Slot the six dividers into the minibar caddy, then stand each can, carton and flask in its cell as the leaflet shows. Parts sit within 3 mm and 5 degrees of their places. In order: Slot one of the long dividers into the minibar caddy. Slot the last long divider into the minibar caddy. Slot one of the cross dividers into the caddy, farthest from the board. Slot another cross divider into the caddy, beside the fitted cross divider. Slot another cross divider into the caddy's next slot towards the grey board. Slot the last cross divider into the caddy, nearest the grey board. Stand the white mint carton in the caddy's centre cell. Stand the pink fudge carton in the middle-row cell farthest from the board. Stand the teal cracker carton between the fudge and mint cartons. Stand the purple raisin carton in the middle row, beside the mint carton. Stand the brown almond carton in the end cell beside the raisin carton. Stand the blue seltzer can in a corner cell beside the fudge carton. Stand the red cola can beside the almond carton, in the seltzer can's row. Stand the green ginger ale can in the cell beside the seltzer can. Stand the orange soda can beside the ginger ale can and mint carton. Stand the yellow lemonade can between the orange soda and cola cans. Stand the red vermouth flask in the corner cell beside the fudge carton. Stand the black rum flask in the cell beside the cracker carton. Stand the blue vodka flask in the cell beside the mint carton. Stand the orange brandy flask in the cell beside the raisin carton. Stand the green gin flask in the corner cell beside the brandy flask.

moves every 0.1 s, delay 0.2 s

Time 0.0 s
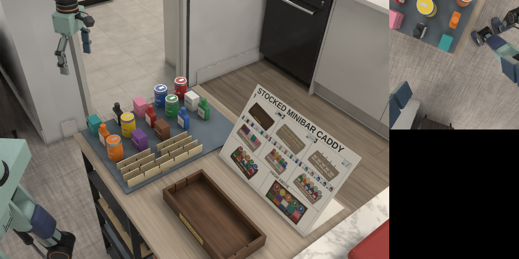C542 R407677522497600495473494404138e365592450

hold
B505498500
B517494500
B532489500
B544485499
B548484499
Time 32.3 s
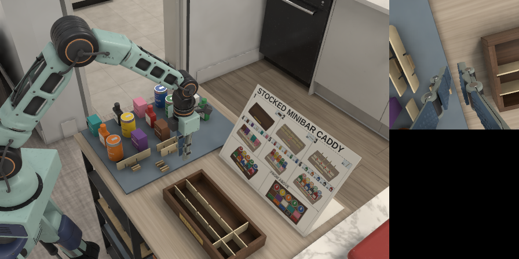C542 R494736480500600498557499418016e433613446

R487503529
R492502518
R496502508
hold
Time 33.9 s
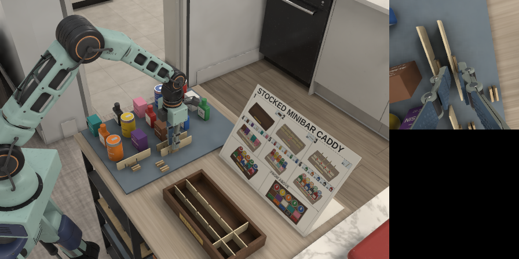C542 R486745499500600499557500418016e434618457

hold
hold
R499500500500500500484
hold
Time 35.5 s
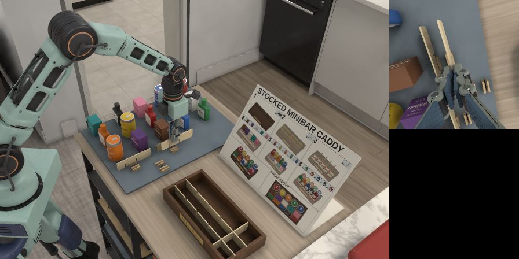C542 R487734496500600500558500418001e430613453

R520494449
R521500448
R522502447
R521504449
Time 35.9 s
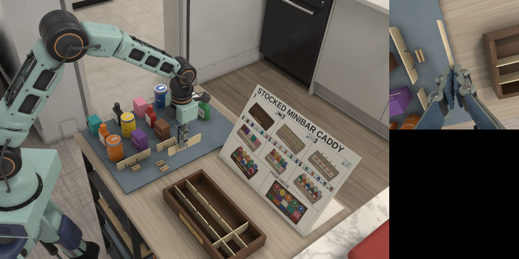C542 R495725477499600500558501418001e429608442

R521504449
R522504447
R521504448
R521505448
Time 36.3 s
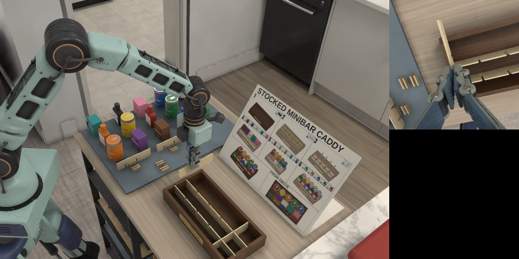C542 R504727454499600500558501418001e434609433

R522505448
R520507451
R518508455
R514510467
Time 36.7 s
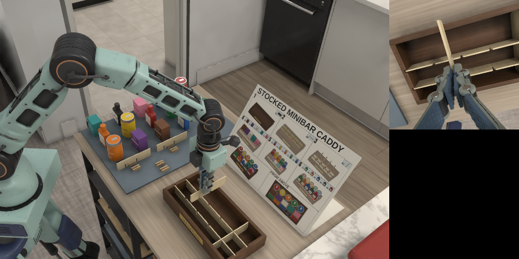C542 R513729432499600500558501418001e439613424

R509510480
R504506492
R501501498
hold
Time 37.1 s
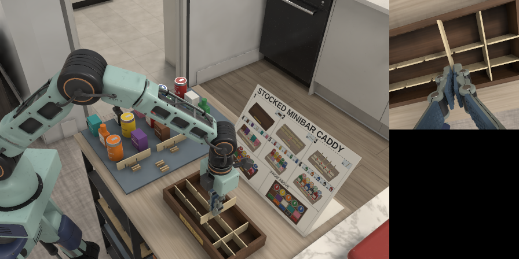C542 R519733417499600500558501418001e444618417

hold
R499505501
R499510501
R499514500
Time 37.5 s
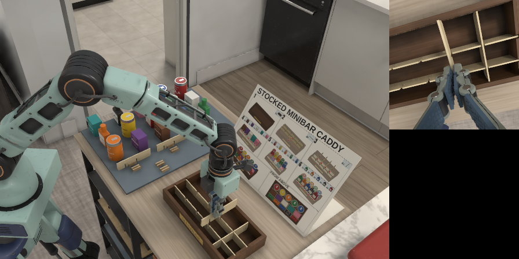C542 R520733416499600500558500418001e444618417

R500516500
R500517500
R500517500
R500515500
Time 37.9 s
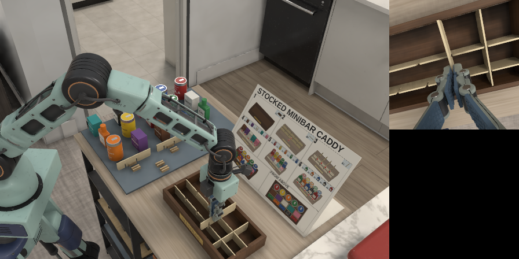C542 R519739416499600500558501418001e446620417

R500511500
R500506500
hold
hold
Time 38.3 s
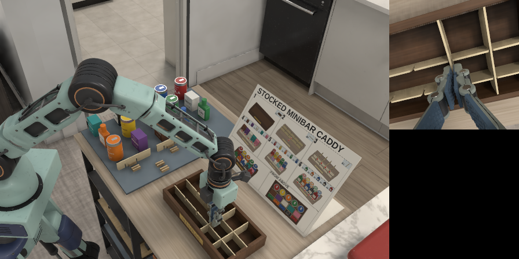C542 R519745416499600500558501418001e449623417

hold
R500501500500500500510
hold
hold
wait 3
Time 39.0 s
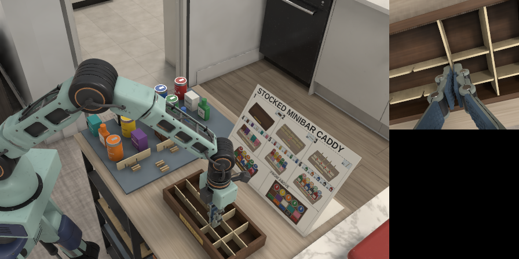C542 R519745416499600500558500418001e449623417

R500498500
R500491500
R500483500
R498470502
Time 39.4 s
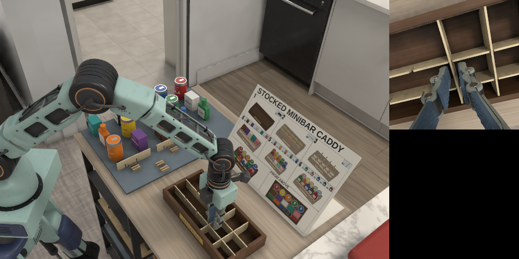C542 R519745416499600500558500418016e449623417

R493461506
R481467518
R469481529
R462494536
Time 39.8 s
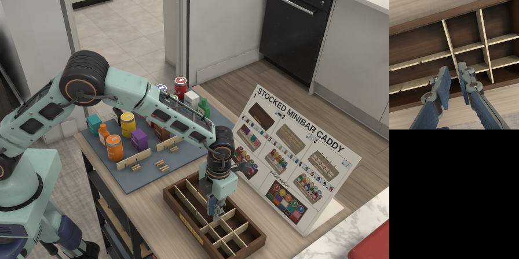C542 R518733417500600500558500418016e443617418

R460502536
R460507537
R461507537
R461506536
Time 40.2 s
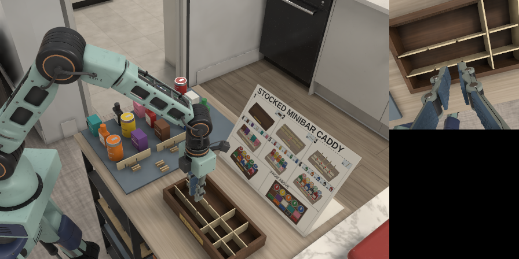C542 R503729431500600500558500418016e432607423

R461506536
R460507537
R460507537
R461506536
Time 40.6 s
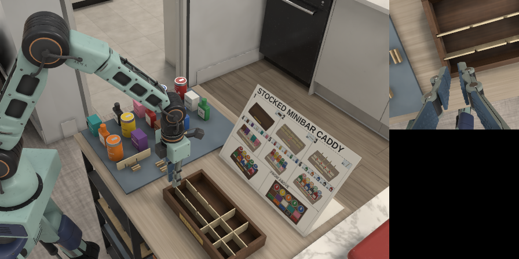C542 R486732447500600500558500418016e424602430

R461506537
R462506536
R461507537
R463506534
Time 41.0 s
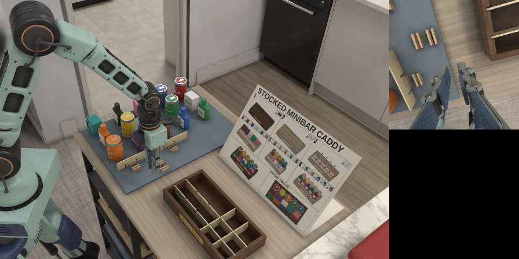C542 R469735463500600499558500418016e417599436

R466505531
R475504523
R485503514
R493501507
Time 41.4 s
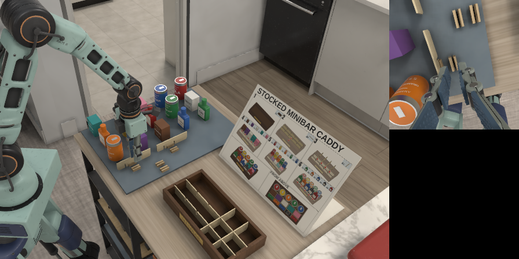C542 R453737478500600499558499418016e412598442

hold
hold
hold
R500504500
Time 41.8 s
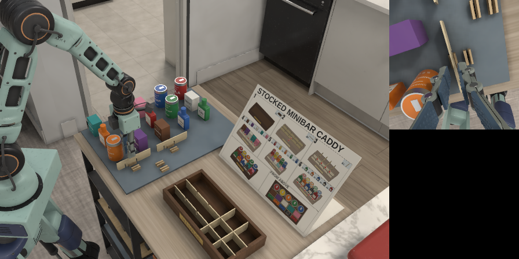C542 R449738482500600499558500418016e411598444

R500508500
R500513500
R500516500
R500515500
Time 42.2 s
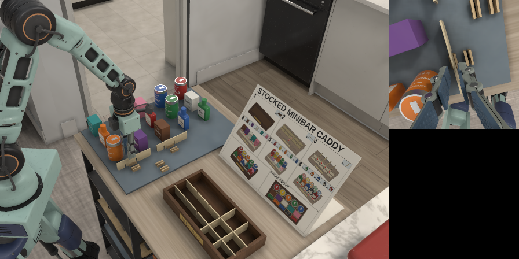C542 R449740482499600500558500418016e412599445

R500510500
R500505500
hold
hold
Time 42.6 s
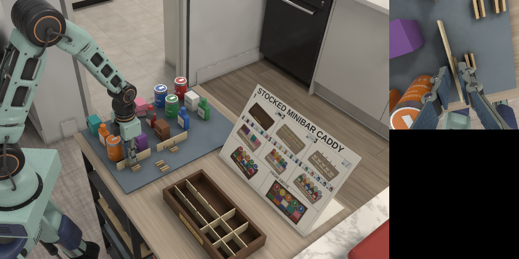C542 R449746482499600500558500418016e416602448

hold
R500500500500500500484
hold
hold
hold
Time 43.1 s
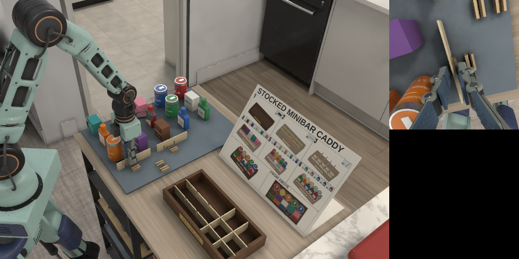C542 R449746482499600500558500418015e416602448

hold
hold
R500496500
R500488500
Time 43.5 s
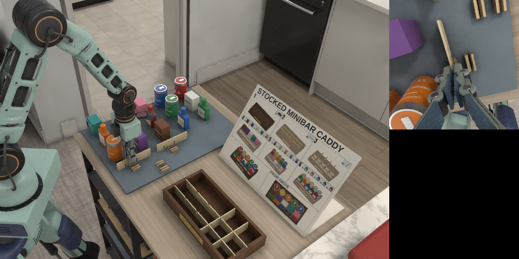C542 R449746482499600500558500418002e416602448

R501477499
R503465497
R512463490
R524470479
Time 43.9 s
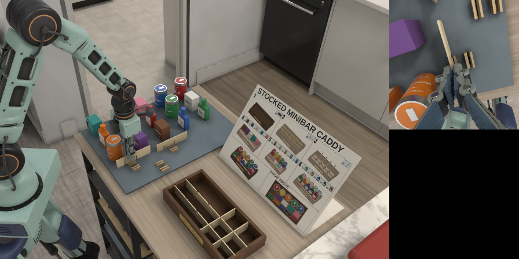C542 R449741482500600500558500418001e413600445

R534483470
R539494466
R540500465
R540502465
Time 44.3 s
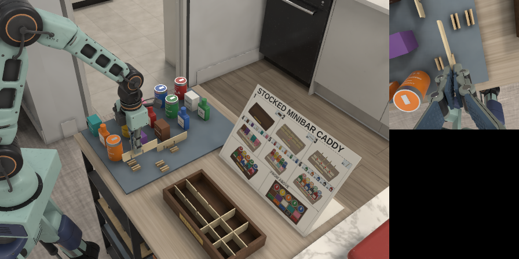C542 R458728474499600500558501418001e408596437

R540501465
R541501465e520509495
R541502465
R541502466
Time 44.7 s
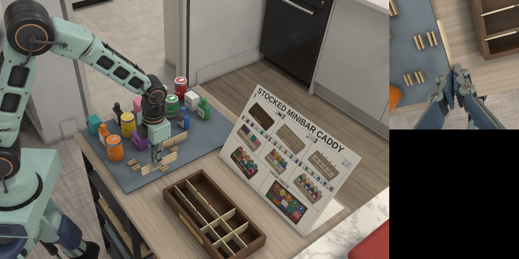C542 R476728459499600500558501418001e417599433

R540502465
R540501465
R538503467
R536505470
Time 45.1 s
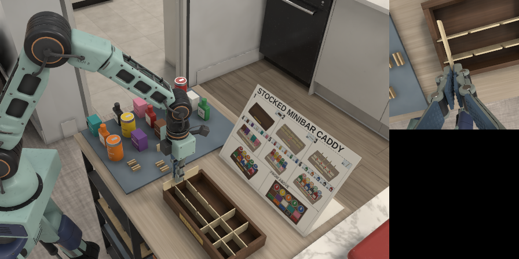C542 R493729444499600500558501418001e427604429

R530508475
R519510485
R509508492
R503504498
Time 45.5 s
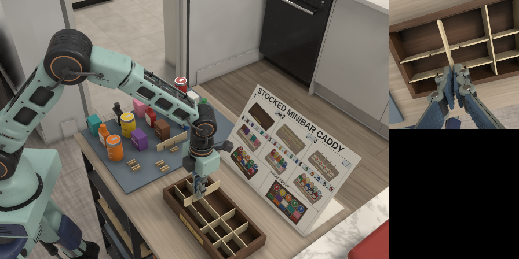C542 R508731431498600500558501418001e437611425

hold
hold
hold
hold
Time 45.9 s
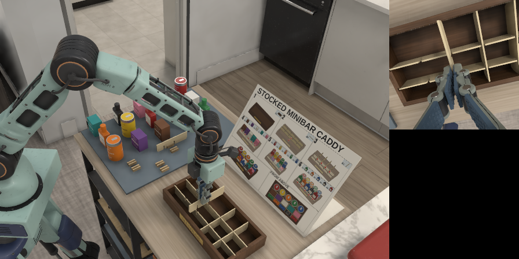C542 R511733429499600500558500418001e439613424

hold
hold
R499500500
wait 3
R500504500
R500509500
R500514500
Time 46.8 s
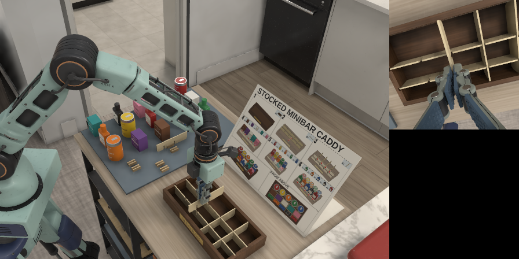C542 R511733429499600500558500418001e439613424

R500517500
R500518500
R500517500
R500514500
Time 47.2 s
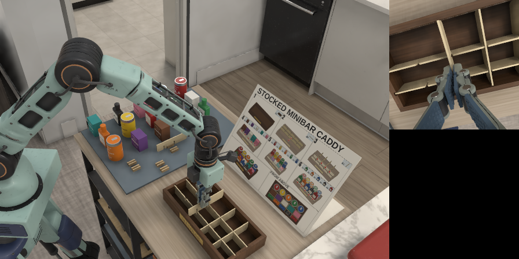C542 R511739429499600500558500418001e441615424

R500511500
R500506500
hold
hold
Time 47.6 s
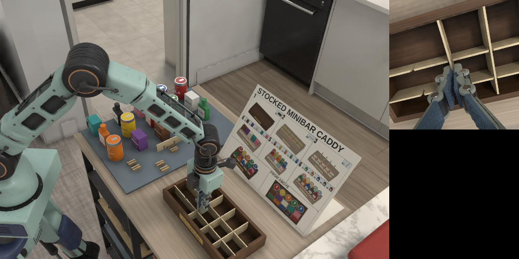C542 R511745429499600500558500418001e444618424

R500501500500500500510
hold
hold
hold
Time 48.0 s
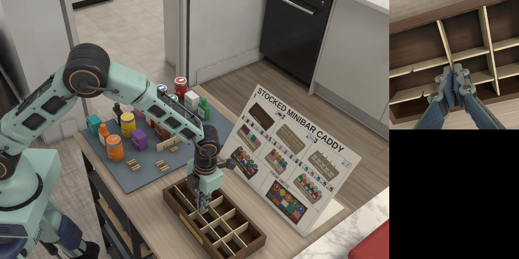C542 R511746429499600500558500418006e444618424

R500495500
R500488500
R500477502
R499465504
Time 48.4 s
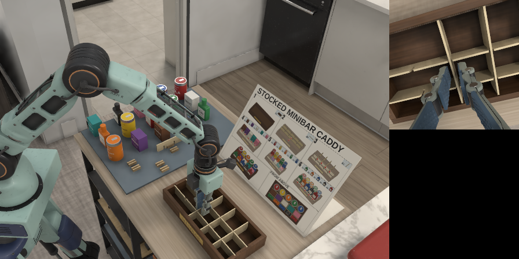C542 R511744429499600500558500418016e444618424

R494464515
R487474531
R483488544
R482499549
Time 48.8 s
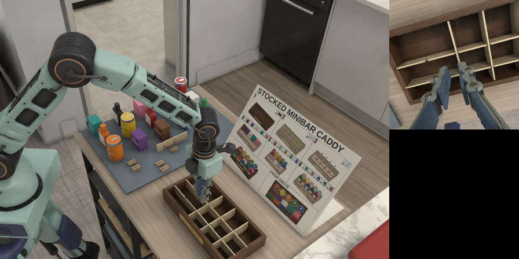C542 R509731433500600500558500418016e438612425

R481505549
R481507548
R482507548
R482508549
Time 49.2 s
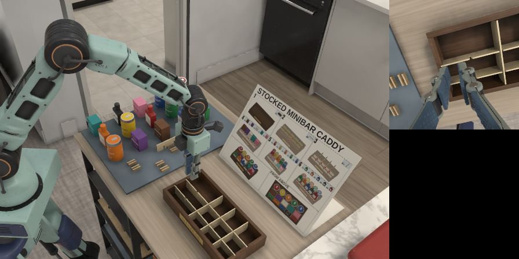C542 R501731454499600499558500418016e433609433

R481508549
R481508549
R482507548
R482507548
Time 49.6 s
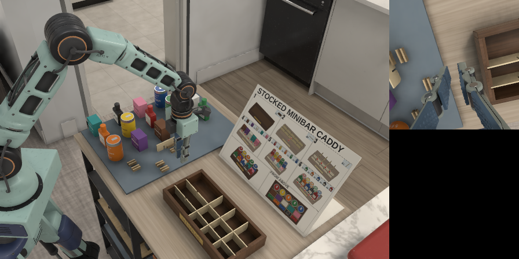C542 R493734475499600499558500418016e431610443

R482507547
R483506545
R486505537
R490504525
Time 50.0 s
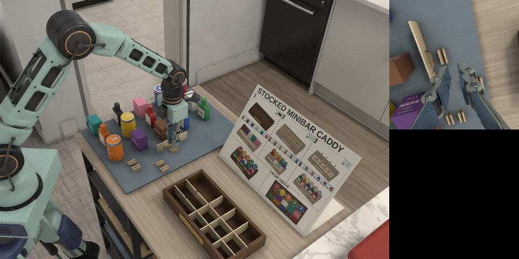C542 R485737495499600499558500418016e430613453

R496502513
hold
R500500501
hold
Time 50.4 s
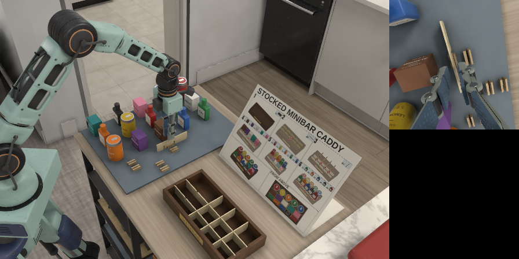C542 R482738505500600499558500418016e429615459

hold
R500503499
R499508499
R499514499
R500516500
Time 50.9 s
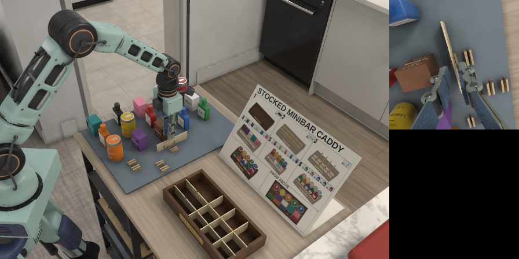C542 R482739505499600500558500418016e429615459

R500514500
R500510500
R500504500
hold
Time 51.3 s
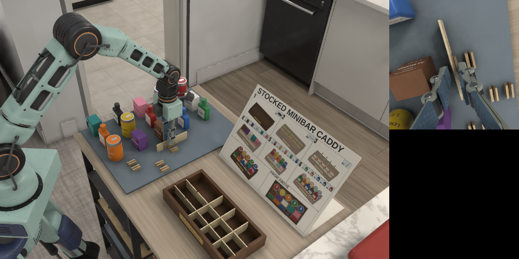C542 R482745505499600499558500418016e431618461

hold
R500500500500500500484
hold
hold
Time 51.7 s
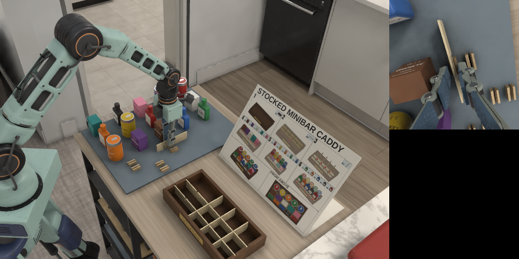C542 R482746505499600499558500418016e432619461

hold
hold
hold
R500496500
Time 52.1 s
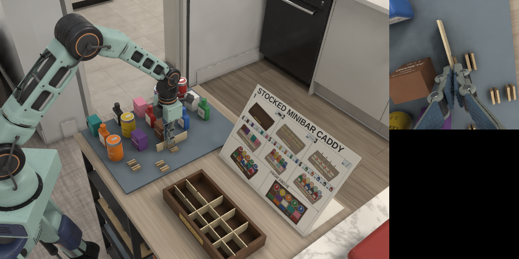C542 R482746505499600499558500418002e432619461

R500489500
R501478499
R501466497
R504463487
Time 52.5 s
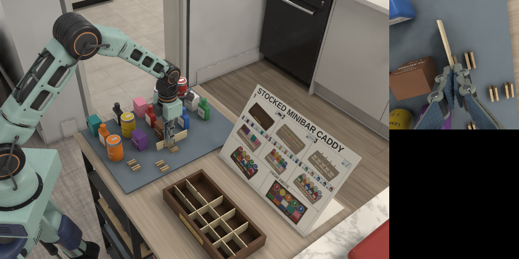C542 R482743505499600500558500418001e431618460

R509469471
R513481459
R515493453
R515500452
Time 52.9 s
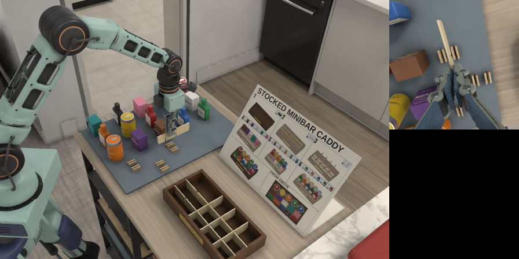C542 R484729496500600500558500418002e426610453

R516501451
R516501451
R516502451499500500500
R516502451
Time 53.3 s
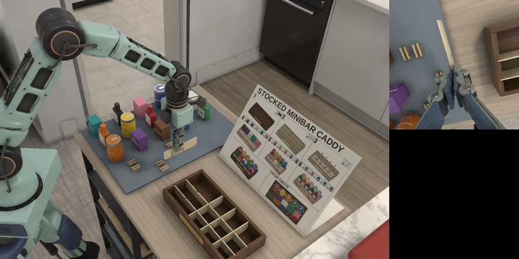C542 R491728475499600500558501418002e427607443

R516501450
R515503453
R514505456
R512508465
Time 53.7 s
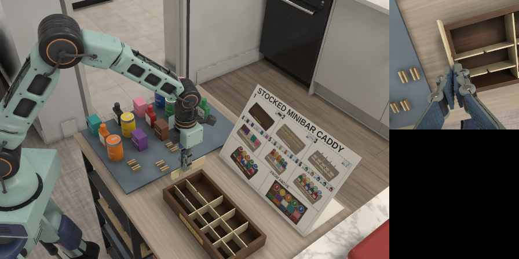C542 R498729454499600500558500418002e430607435

R507510478
R503509489
R501504497
hold
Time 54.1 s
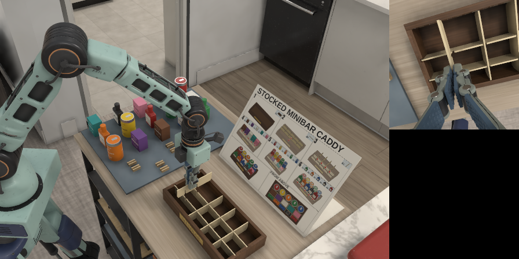C542 R502733441499600500558500418001e433609429

hold
R500505500
R501510499
R501514499
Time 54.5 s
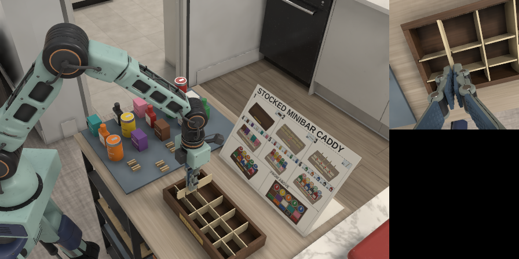C542 R502733441499600499558500418002e434609429

R500516500
R500517500
R500517500
R500515500
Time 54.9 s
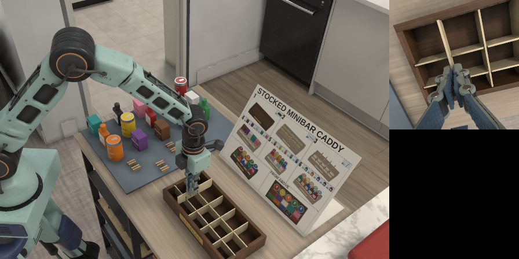C542 R502739441499600499558500418002e437611429

R499512500
R500506500
hold
hold
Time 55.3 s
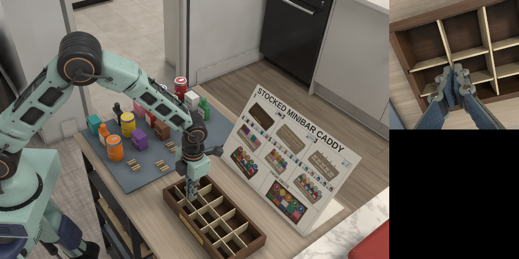C542 R502745441499600499558500418002e440614430

R500501500500501500540
R500501500500501500540
R500501500500500500540
R500500500500500500540
